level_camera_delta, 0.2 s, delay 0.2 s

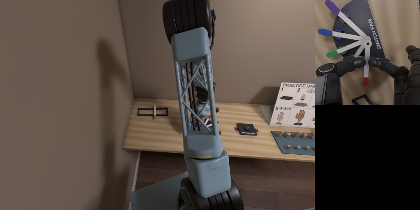R 269 803 589, 5 100 -9, -48 -5 -88, 4, tips 0 -16 158, 30 99 174, 0 12 160, -30 100 174. Camera 869, 0 74 68, 100 0 0

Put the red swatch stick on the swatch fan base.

R504513497499503499496t500504498i500501500m500494497r500500500
